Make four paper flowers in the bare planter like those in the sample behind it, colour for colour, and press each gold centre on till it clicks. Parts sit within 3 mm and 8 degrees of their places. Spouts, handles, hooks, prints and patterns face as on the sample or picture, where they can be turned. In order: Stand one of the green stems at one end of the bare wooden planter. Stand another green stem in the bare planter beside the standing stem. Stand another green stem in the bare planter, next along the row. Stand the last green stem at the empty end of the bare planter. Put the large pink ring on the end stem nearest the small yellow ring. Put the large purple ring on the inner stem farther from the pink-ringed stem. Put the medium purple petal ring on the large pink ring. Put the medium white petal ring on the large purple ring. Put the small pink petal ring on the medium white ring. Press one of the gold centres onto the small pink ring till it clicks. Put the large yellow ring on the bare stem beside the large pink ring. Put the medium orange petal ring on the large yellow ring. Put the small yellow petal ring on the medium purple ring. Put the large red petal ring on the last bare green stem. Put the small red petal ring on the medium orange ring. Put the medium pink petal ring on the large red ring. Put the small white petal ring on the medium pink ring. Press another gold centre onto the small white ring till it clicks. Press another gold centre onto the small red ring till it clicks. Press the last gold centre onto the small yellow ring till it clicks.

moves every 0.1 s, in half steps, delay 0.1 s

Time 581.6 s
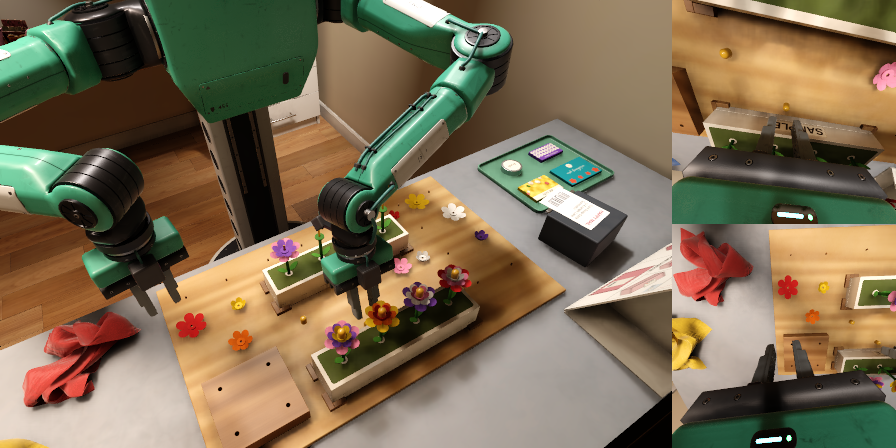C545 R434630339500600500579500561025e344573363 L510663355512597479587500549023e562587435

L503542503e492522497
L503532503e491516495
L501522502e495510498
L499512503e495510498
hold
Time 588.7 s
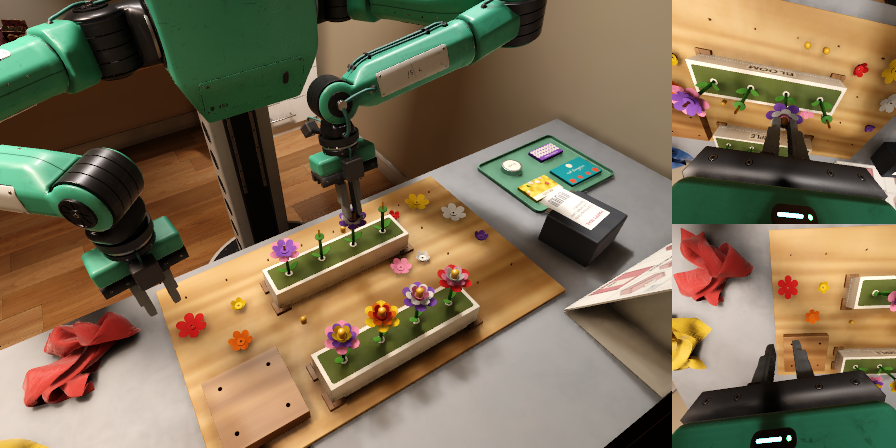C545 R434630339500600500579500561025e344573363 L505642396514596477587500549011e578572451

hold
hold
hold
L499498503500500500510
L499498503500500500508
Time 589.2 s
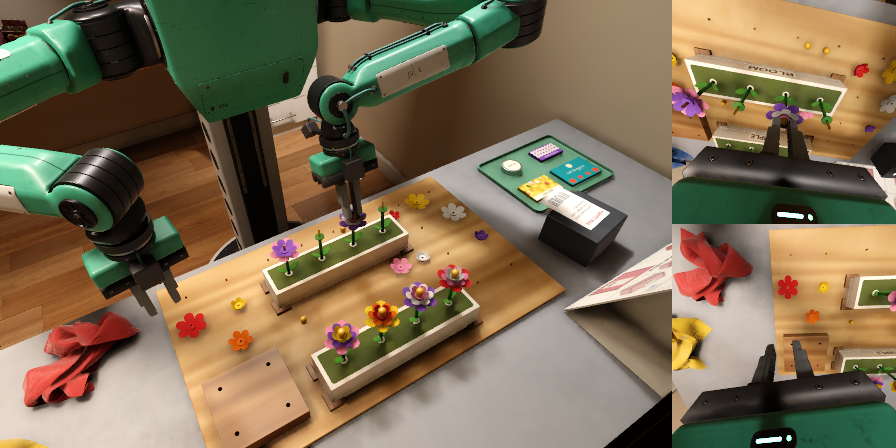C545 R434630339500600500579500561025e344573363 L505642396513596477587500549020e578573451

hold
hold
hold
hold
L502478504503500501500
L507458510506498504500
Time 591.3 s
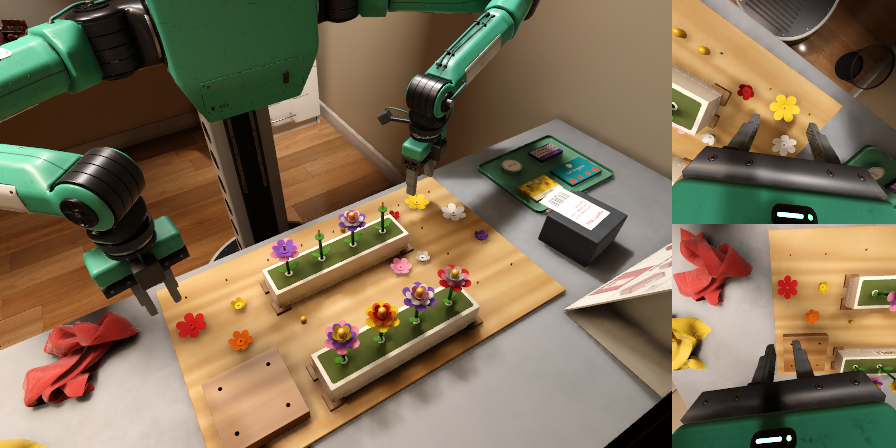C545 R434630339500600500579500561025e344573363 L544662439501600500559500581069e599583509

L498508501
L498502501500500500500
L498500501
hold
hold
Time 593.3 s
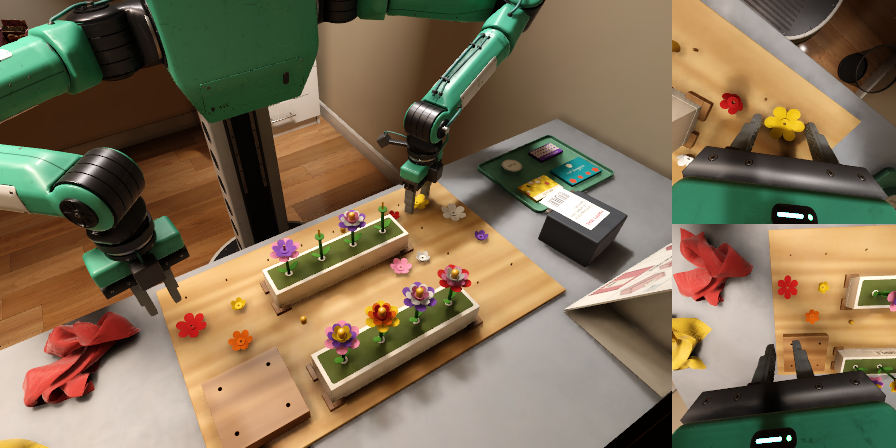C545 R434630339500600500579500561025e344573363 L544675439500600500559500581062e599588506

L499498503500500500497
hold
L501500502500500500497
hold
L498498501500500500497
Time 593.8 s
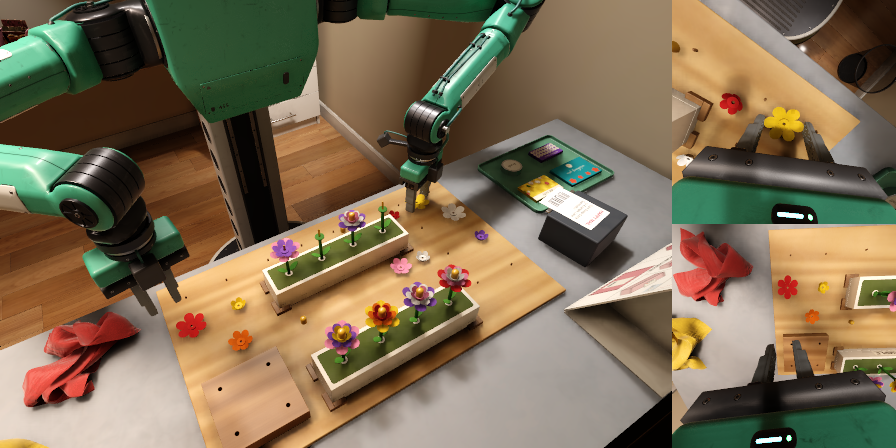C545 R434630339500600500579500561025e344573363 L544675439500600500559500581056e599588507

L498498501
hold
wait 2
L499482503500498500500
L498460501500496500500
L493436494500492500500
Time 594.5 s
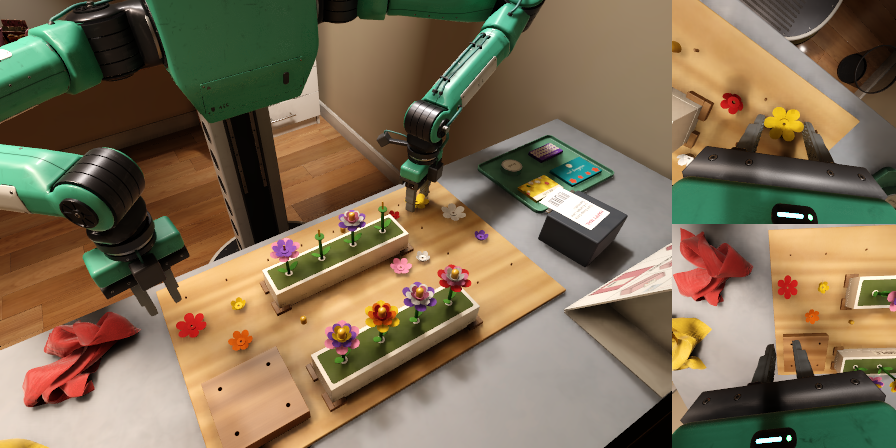C545 R434630339500600500579500561025e344573363 L544674439500600501558499581056e599588507

L483420486500486500500e502466486
L472414475500484500500
L461416467500482500500
L453424459500482500500
L448432453500482500500
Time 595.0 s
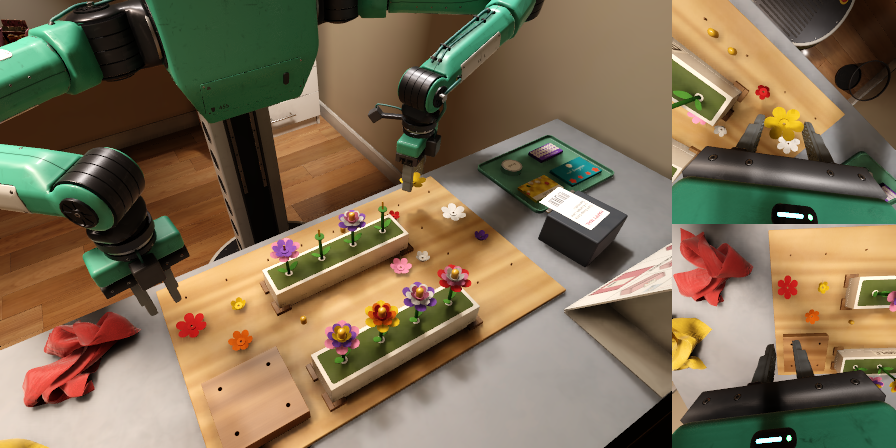C545 R434630339500600500579500561025e344573363 L538653434500600500547500588056e599580501

L444440448500482500500
L441444445500482500500e475468410
L438448444500482500500
L435452443500482500500
L435456442500482500500
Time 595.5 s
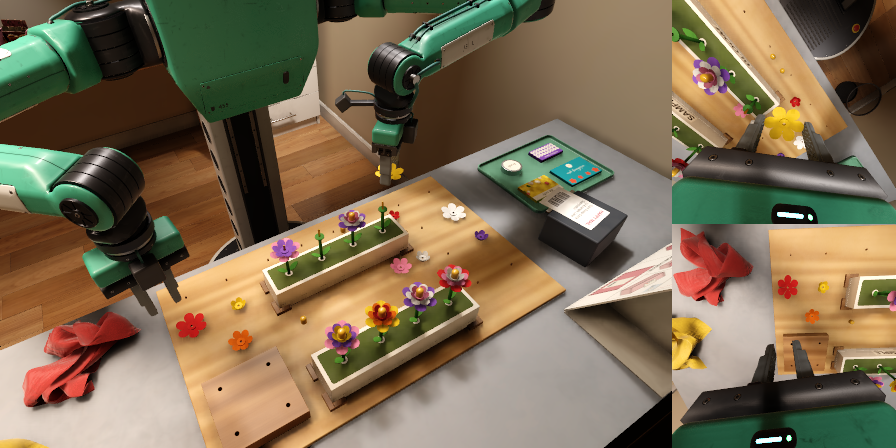C545 R434630339500600500579500561025e344573363 L522636419500600500531500595056e593572478

L434460440498482501500
L434464440498484501500e449476420
L432468441500484500500
L431472439500482500500
L433478438498482501500
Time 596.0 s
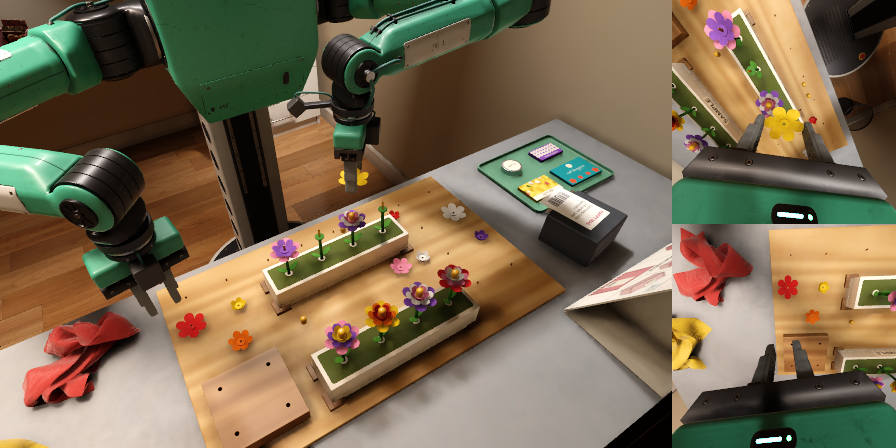C545 R434630339500600500579500561025e344573363 L504626401500600501515499599056e579566454

L441488445498484501500
L451500458498488501500
L472510477498492501500
L490516493
L500514500
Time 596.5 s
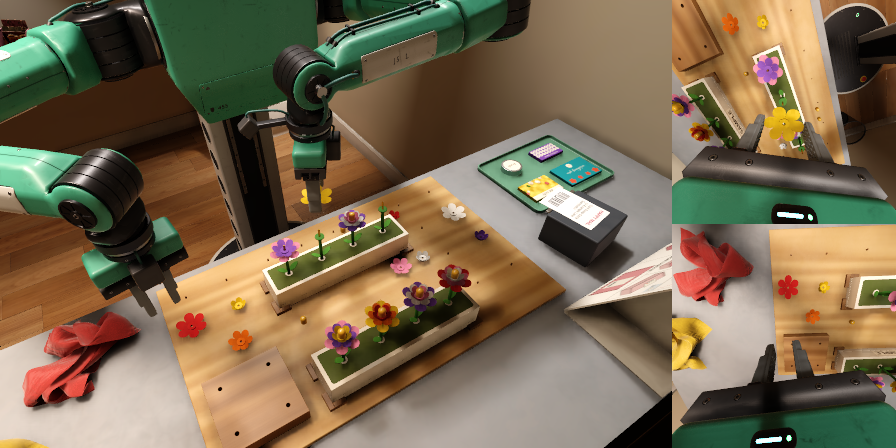C545 R434630338500600500579500561025e344573363 L489624387500600501501499600056e566565439

L501510502
hold
hold
hold
L502498504
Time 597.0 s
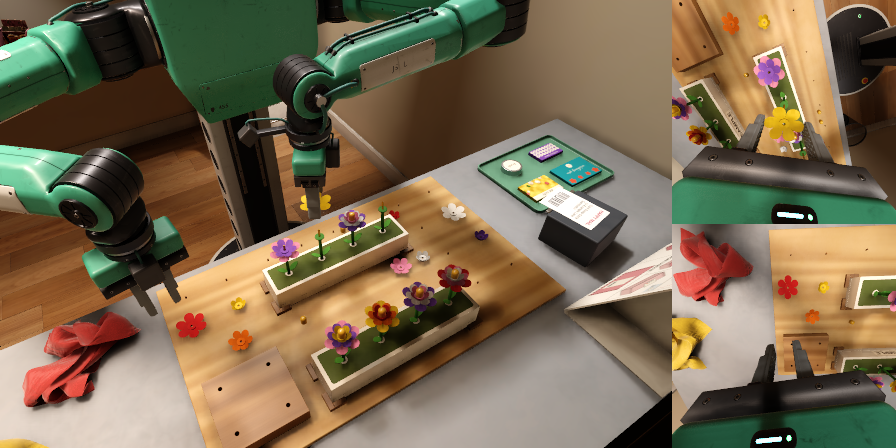C545 R434630339500600500579500561025e344573363 L489627387500600500501500600056e566567439

hold
hold
L502498504
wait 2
L503522503e499508498
L503546503e498520496
L502554505
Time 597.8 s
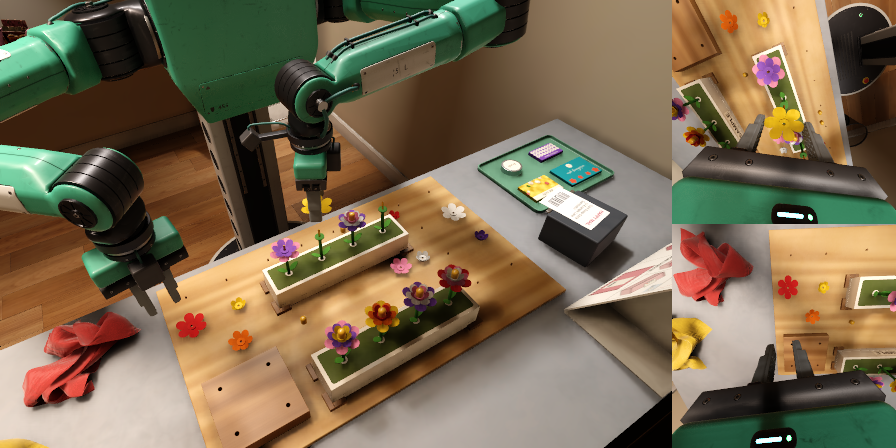C545 R434630339500600500579500561025e344573363 L490631387500600500501500600056e566567439

L502550504
L502532504
L499516503
L499506503
hold
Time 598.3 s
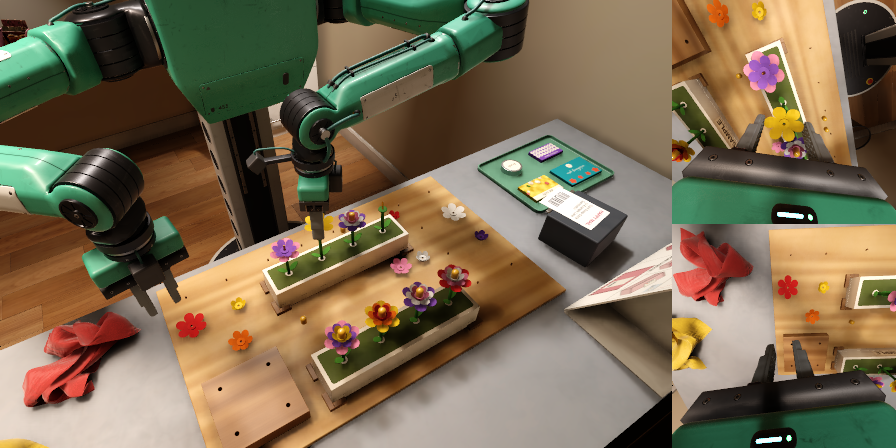C545 R434630339500600500579500561025e344573363 L490640387500600500501500600056e566573438

hold
hold
L502498504
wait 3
L501504502
L500512500
L499516503
L499516503
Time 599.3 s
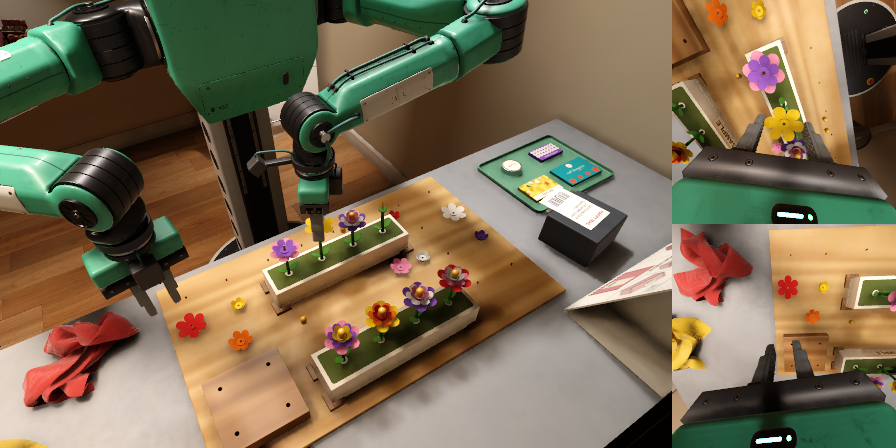C545 R434630339500600500579500561025e344573363 L490642387500600500501500600056e566574438

L501516502
L501516502
L500512504
L500508504
L501504502
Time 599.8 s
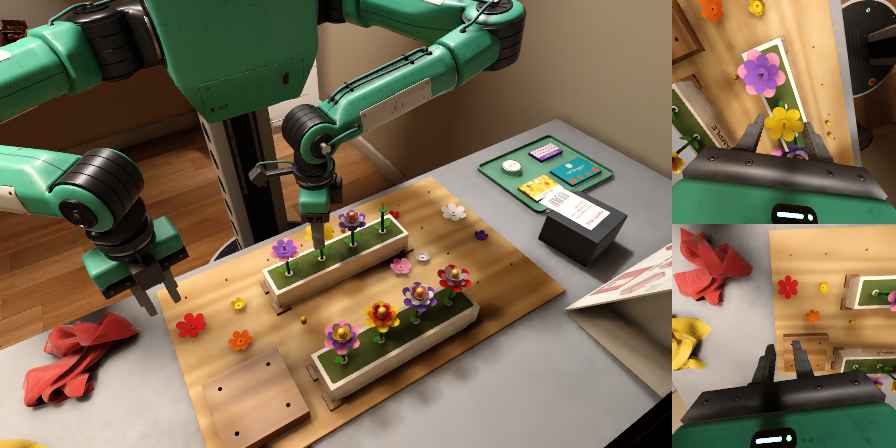C545 R434630339500600500579500561025e344573363 L490647387500600500501500600056e566577438

L501500502
hold
hold
L501500502500500500509
hold
hold
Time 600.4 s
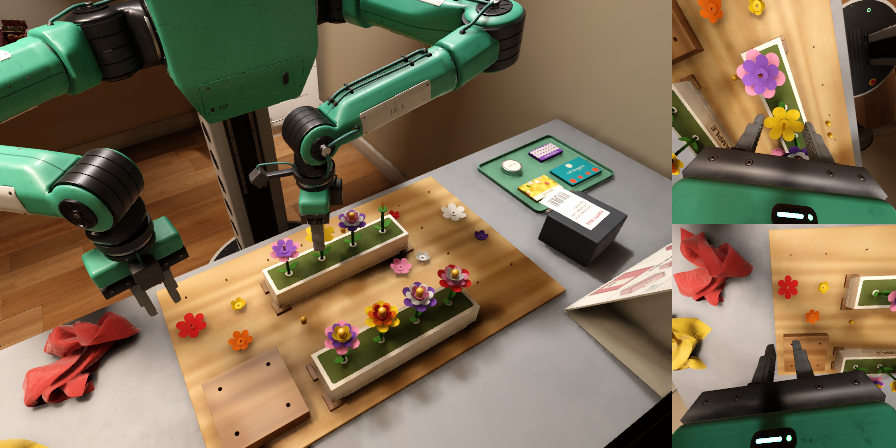C545 R434630339500600500579500561025e344573363 L490647387500600500501500600065e566577438

hold
hold
hold
hold
R504500505 L502494504
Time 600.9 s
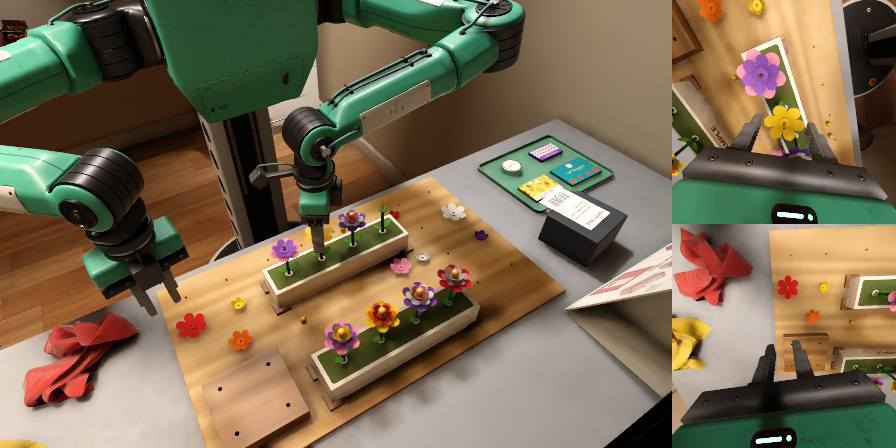C545 R434630339500600500579500561025e344573363 L490647387500600500501500600065e566577438

R516510512 L502476504
R534524522500500500527 L505458506
R551544532 L525446522500504500500e523468523
R560562537 L548444540500510500500e544464544
R558578536 L567454553500512500500e556472561
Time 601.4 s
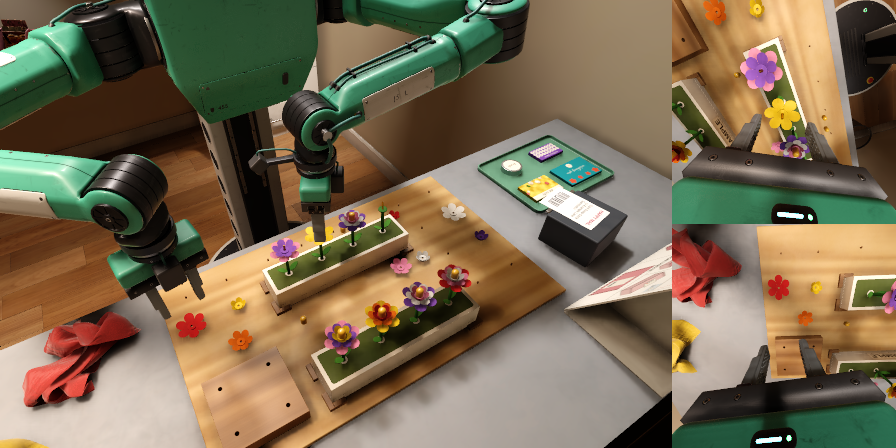C545 R441636342500600500579500561052e350575360 L492639389500600500502500600065e568573440

R546586530 L575466561500512500500e560486572
R529584520 L576474562500512500500e559488579
R516576511 L577480564502514499500
R507556506 L577482564502514499500
R502536504 L579484563500512500500
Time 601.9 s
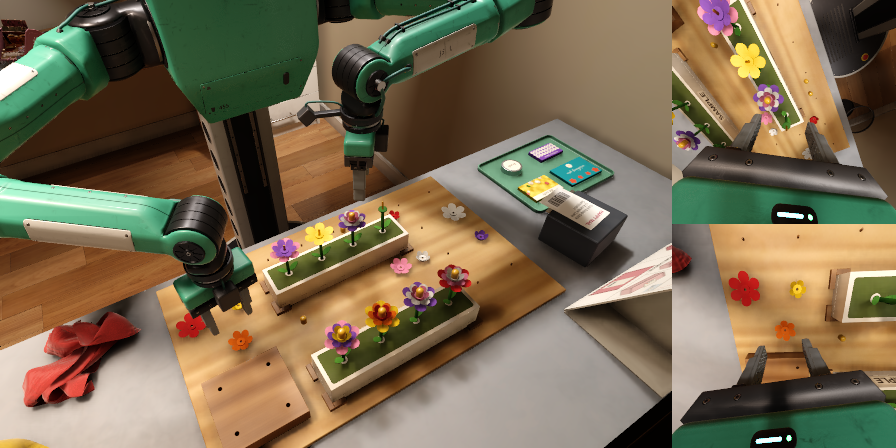C545 R452659349500600500579500561052e361584356 L512630405500600500515500599065e584567461

R500518504 L579486565500512500500
R499508503 L579488565502512499500
L579490563502512499500e530498603
L579492563500512500500
L577494564499512498500
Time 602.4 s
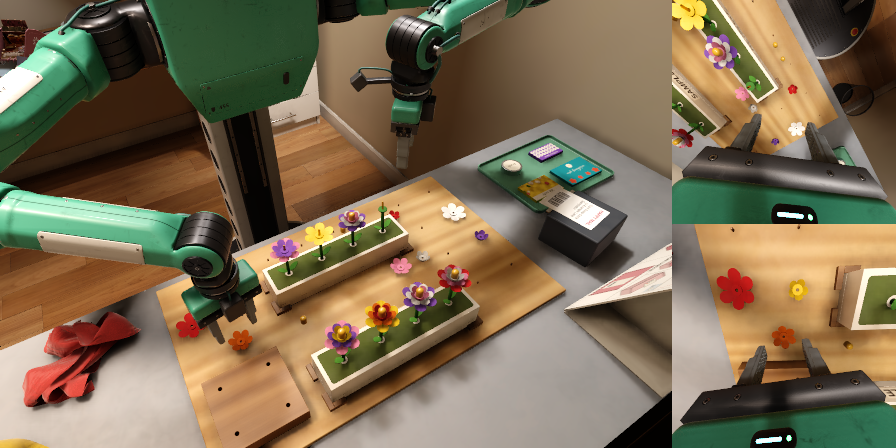C545 R452665349500600500579500561052e362587356 L534627423500600500526500596065e596568490

L579496563501512497500
L579498563502512499500
L575500561500512500500
L566504556500510500500
L556508547502508499500
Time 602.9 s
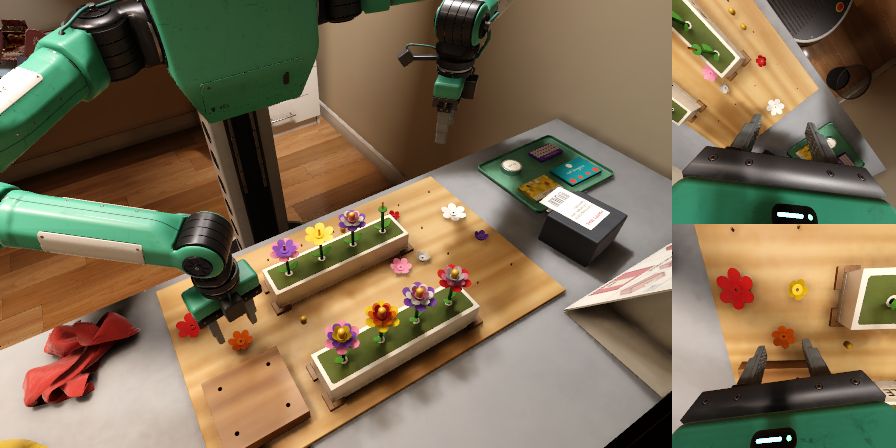C545 R452664349500600500579500561052e362587356 L555627440500600500538500593065e599572522

L539508533502506499500
L522508519499504498500
L510506509499502498500
L504504505500502500500
hold
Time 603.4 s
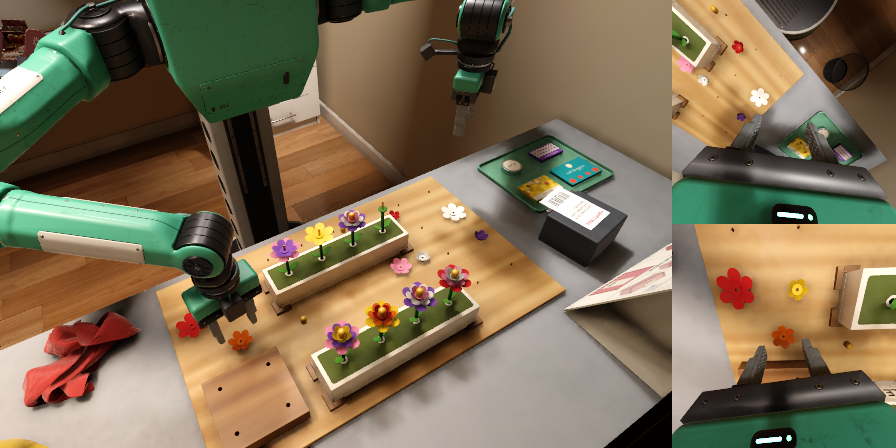C545 R452664349500600500579500561052e362587356 L565629448500600500543500590065e597575535

hold
hold
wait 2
L496500500
R498500501
L496498500
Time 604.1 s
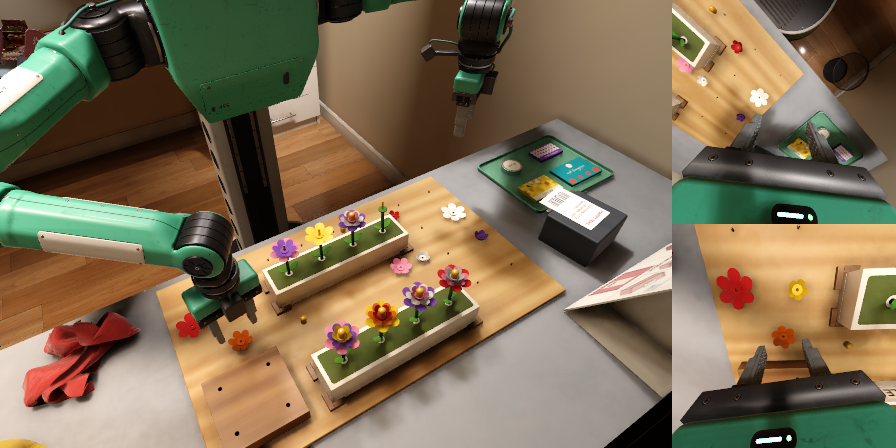C545 R452664349500600500579500561052e362587356 L565630448500600500543500590065e597575536

hold
R498498501
R498500501
R498516501
R496536502500498500500
R496540502
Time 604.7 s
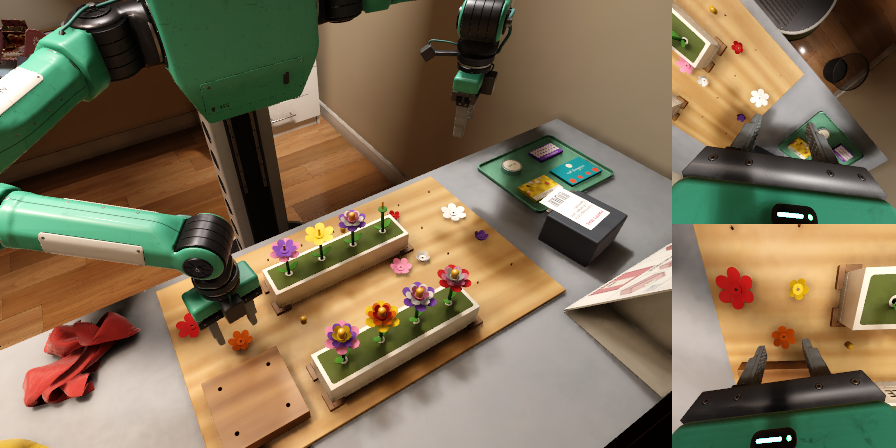C545 R452666349500600500579500561052e362588356 L565630448500600500543500590065e597575535

R498534501
R498524501
R498512501
hold
hold
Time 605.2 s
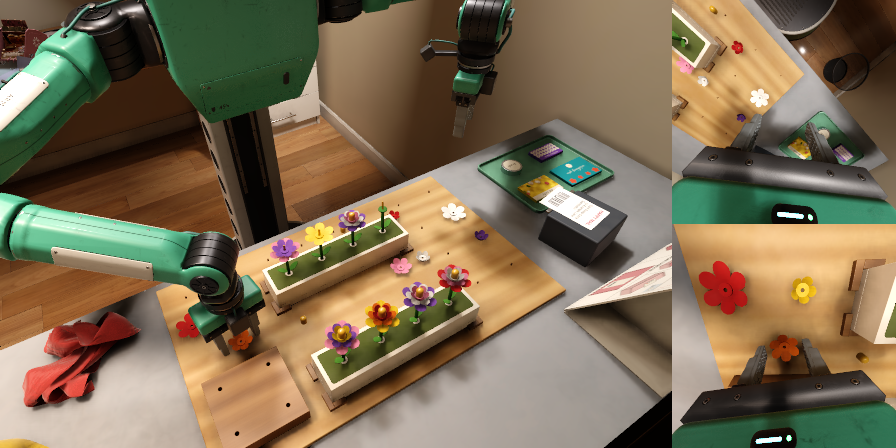C545 R452674349500600500578500562052e363592356 L565630448500600500543500590065e597575535

R498498501500500500497
R498500501500500500496
hold
R499498503500500500497
hold
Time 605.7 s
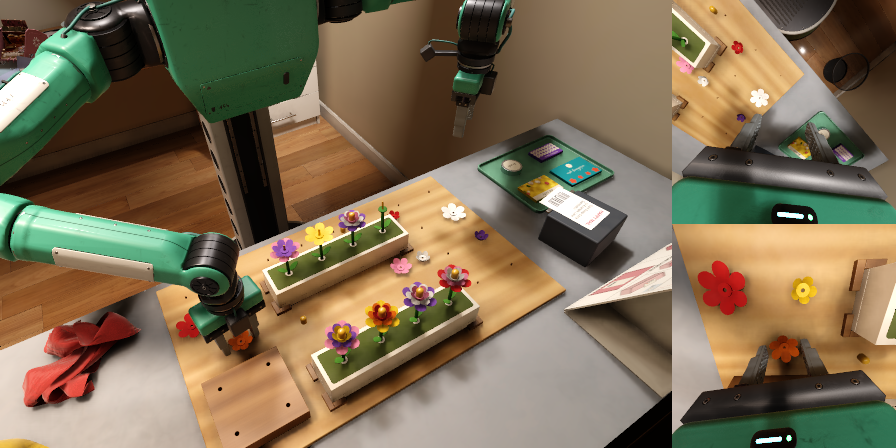C545 R452675349500600500578500562048e363592356 L565630448500600500543500590065e597575535

R498498501500500500497
hold
R498498501500500500497
hold
R498498501500500500497
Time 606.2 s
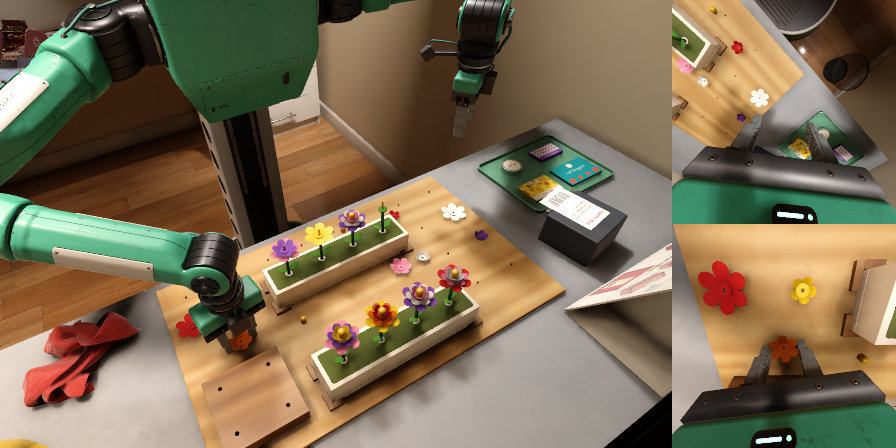C545 R452675349500600500578500562040e363592356 L565630448500600500543500590065e597575535

hold
hold
hold
R498500501500500500497
R498500501500500500496
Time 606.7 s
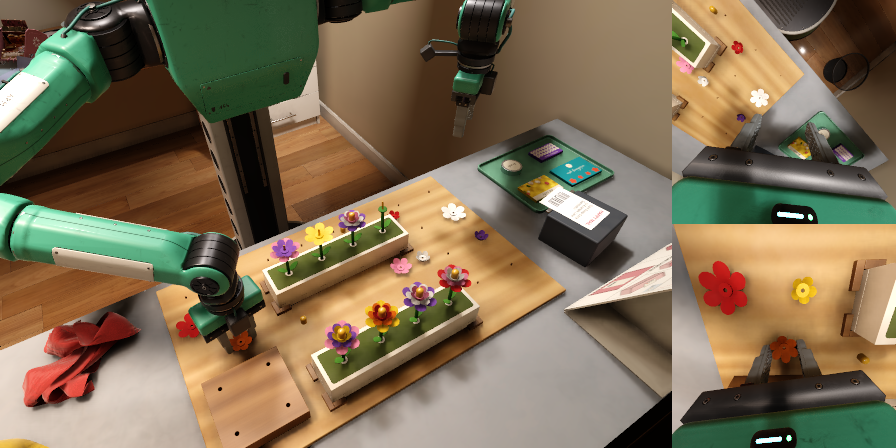C545 R452675349500600501578500562038e363592356 L565630448500600500543500590065e597575535

R498500501500500500508
hold
R499498503499500498508
hold
hold
R498482501
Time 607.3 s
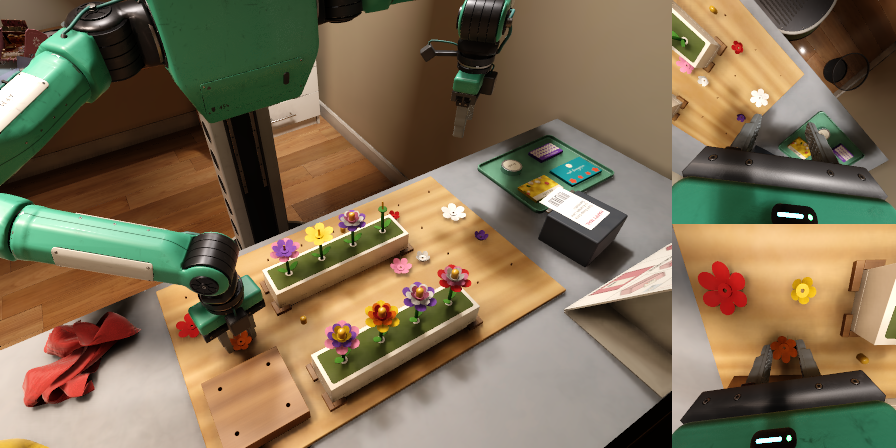C545 R452675349500600500578500562036e363592356 L565630448500600500543500590065e597575535

R501460502500502500500
R505436506500504500500
R513418514500504500500e508462494
R523410527500504500500
R532414536501506502500
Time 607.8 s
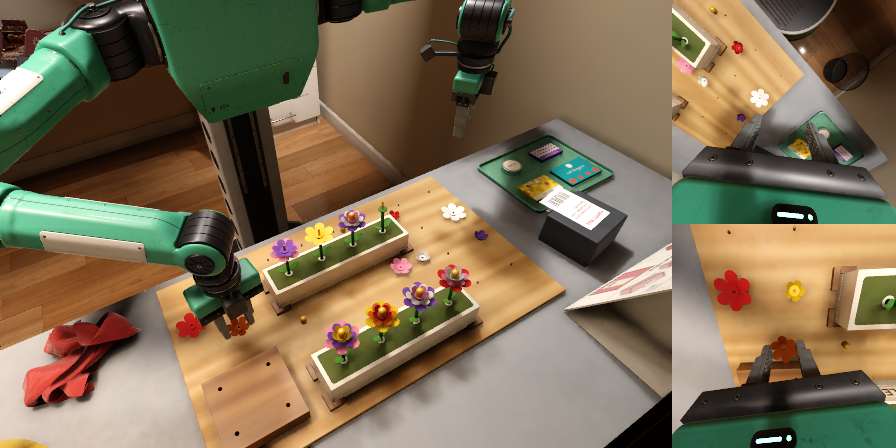C545 R453662350501600500580500560036e362586356 L565629448500600500543500590065e597575535

R539422544501506502500
R549428551500506500500
R553438555500506500500
R556446561500506500500
R559454563500504500500e575474491
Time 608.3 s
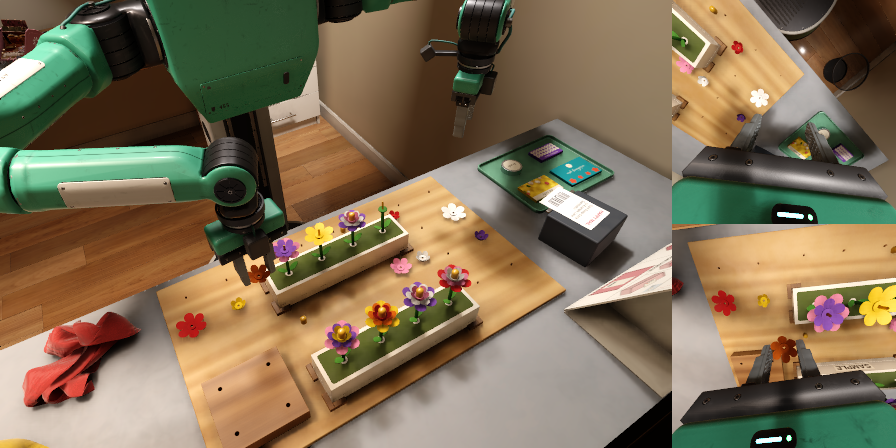C545 R465641363500600500583500556036e373578353 L565630448500600500543500590065e597575535

R562460566500504500500
R563470568502506499500
R561482567501506497500
R552502558499504498500
R540520546500504500500
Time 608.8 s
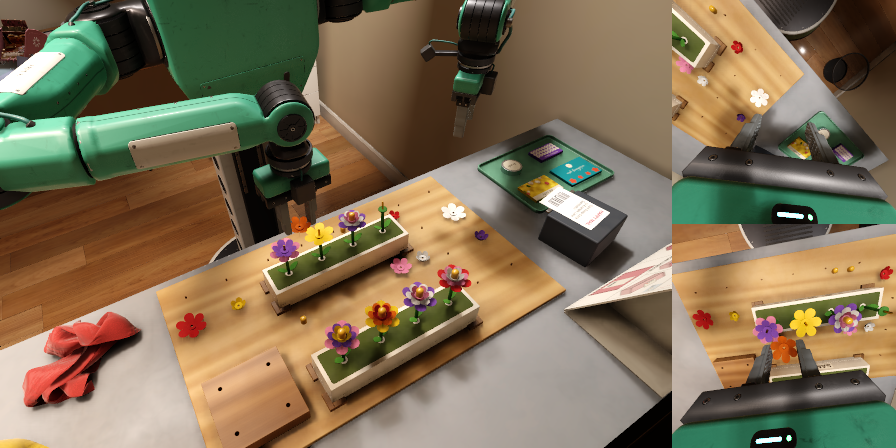C545 R483632381500600500586500551036e394573352 L565630448500600500543500590065e597575535

R520526526
R504524509
R496516502
R496508500
R498502501
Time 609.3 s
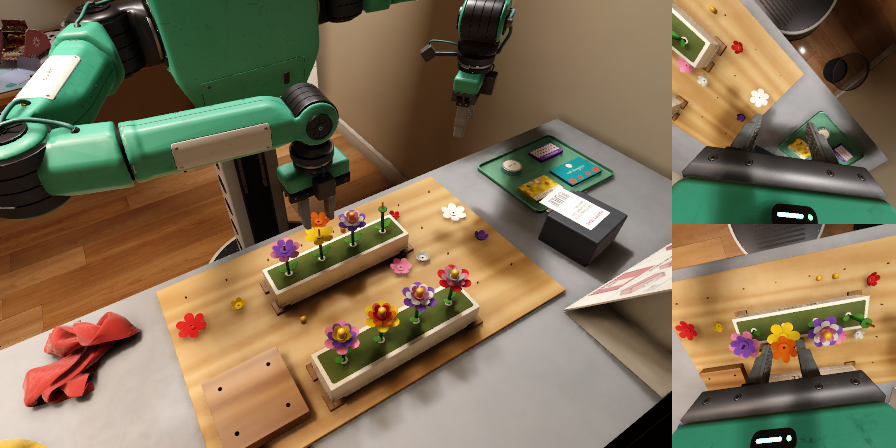C545 R488638387500600500587500550036e403577352 L565630448500600500543500590065e597575535

R498500501
hold
hold
hold
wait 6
R497506503
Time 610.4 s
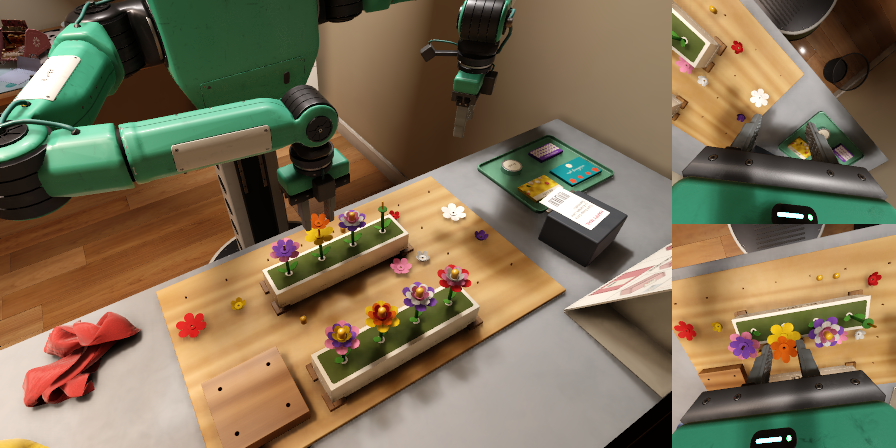C545 R488638387500600500587500550036e403577352 L565630448500600500543500590065e597575535

R495514504
R495518502
R496518502
R498518501
R500516500e504502500
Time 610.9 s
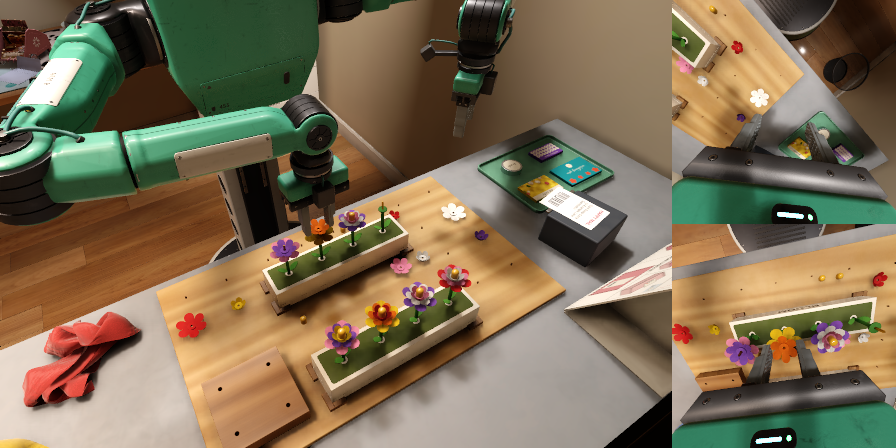C545 R488643388500600500587500550036e403579352 L565630448500600500543500590065e597575535

R498514501 Le500494496
R498508501
hold
hold
hold
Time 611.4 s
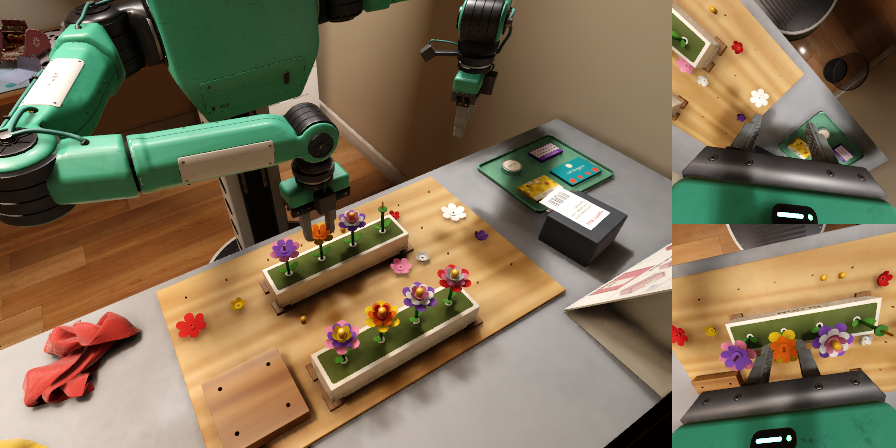C545 R488645388500600500587500550036e403579352 L565630448500600500543500590065e597574535

R496500500500500500513
hold
R498498501
hold
hold
hold
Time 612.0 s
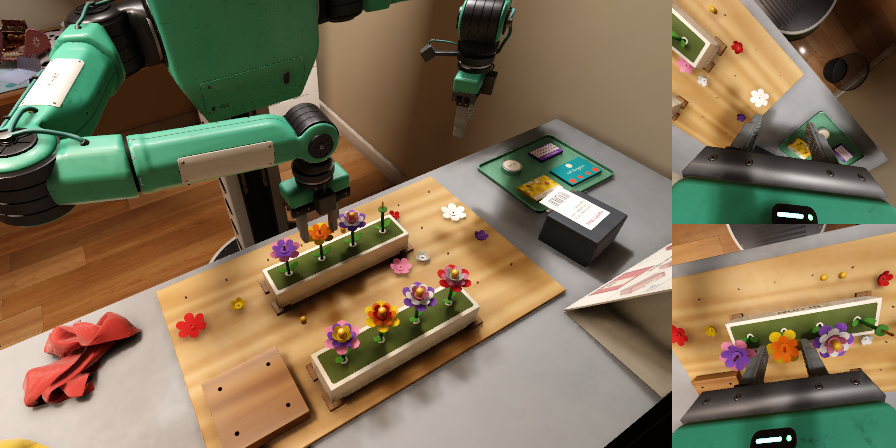C545 R488645388499600500587500550049e403579352 L565630448500600500543500590065e597574535

R496478502
R493458499499502498500
R468450488499504498500
R441454476500506500492
R421472465500508500500
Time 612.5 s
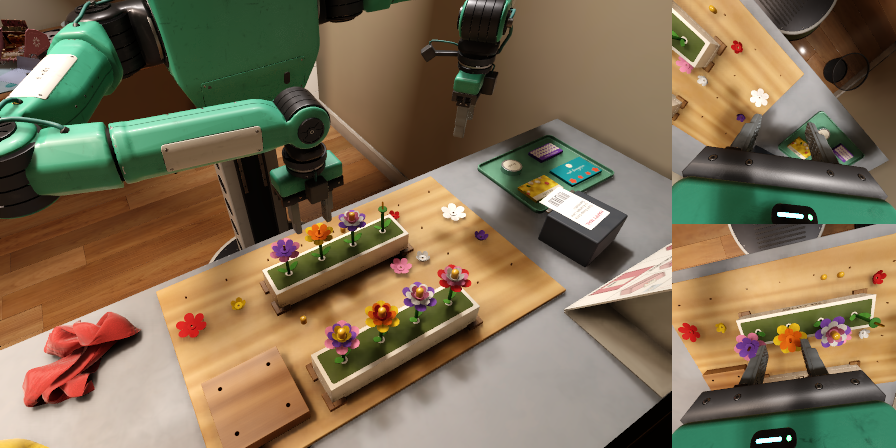C545 R484637386500600500588500548047e399576352 L565630448500600500543500590065e597574535

R410494461500508500500
R410512459501508502500
R412522460501508502500
R416534463500508500500
R422546467500508500500
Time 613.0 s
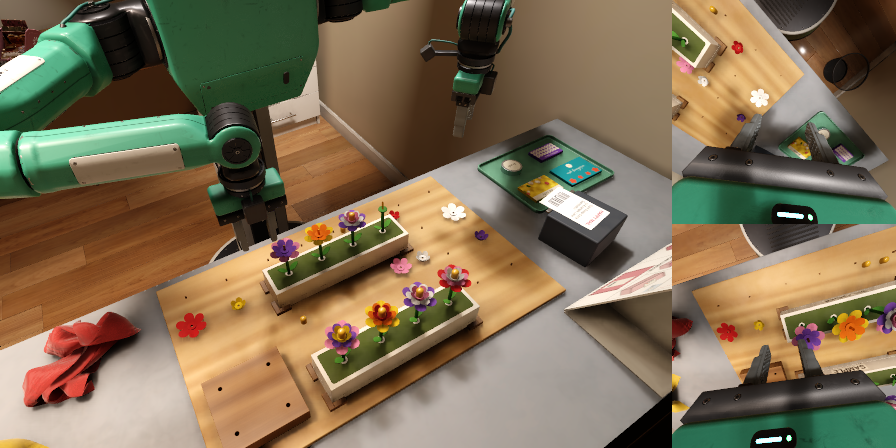C545 R461639374500600500591500541041e373576353 L565630448500600500543500590065e597574535

R433562473500508500500
R449574479500508500500e455528516
R473574488e482528508
R490566498498502501500e503526501
R498550501
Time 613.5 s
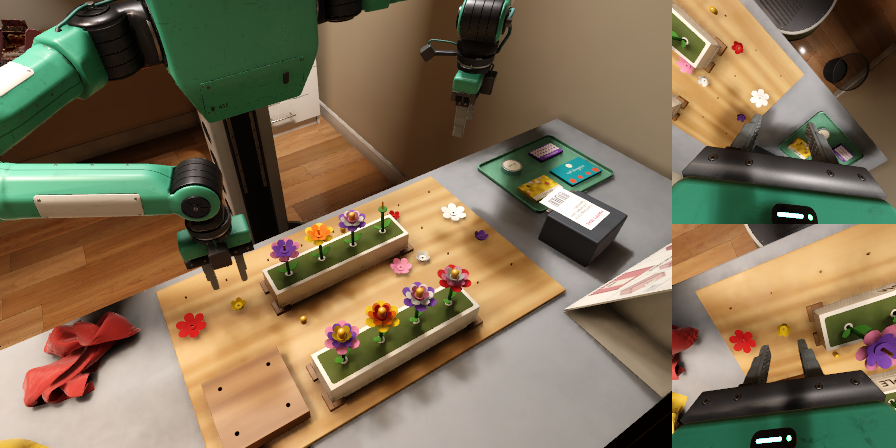C545 R447657368500600501593500535041e357584358 L565629448500600500543500590065e597574535

R499530503
R499514503
R498508501
hold
hold
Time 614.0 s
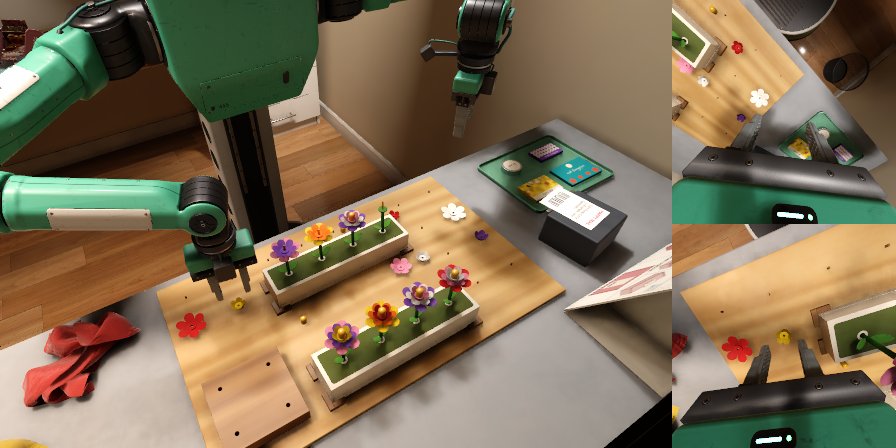C545 R448664368500600500594500535041e358587357 L565630448500600500543500590065e597574535

hold
R499518503500502500500
R499538503
R498542501
R499534503
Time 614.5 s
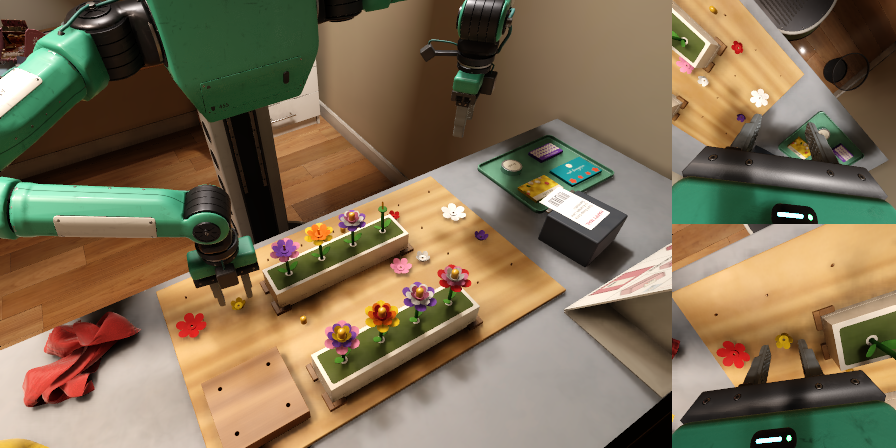C545 R448669368500600500594500534041e358590357 L565630448500600500543500590065e597574535

R499522503
R498512501
R498504501
hold
hold
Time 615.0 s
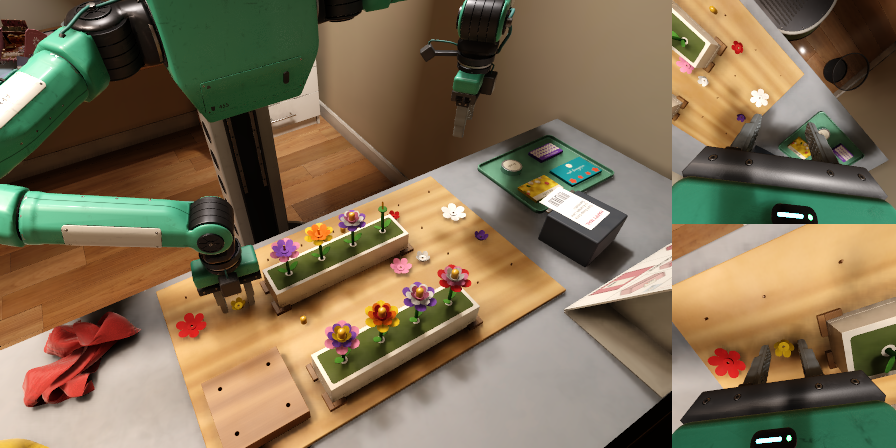C545 R448674368500600500594500534041e359592358 L565630448500600500543500590065e597574535

R498498501500500500497
R498498501500500500496
R498498501500500500497
hold
R498498501500500500497
hold
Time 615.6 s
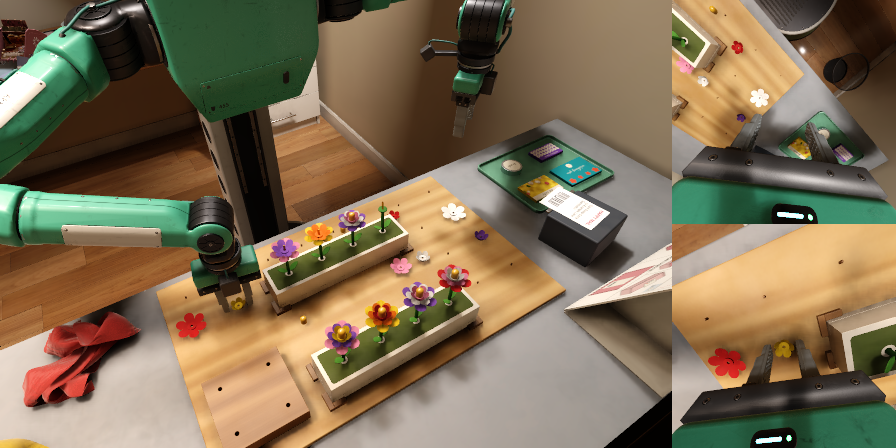C545 R448674368500600500594500534034e359592358 L565630448500600500543500590065e597574535

R498498501499500498497
hold
R499500503500500500497
hold
hold
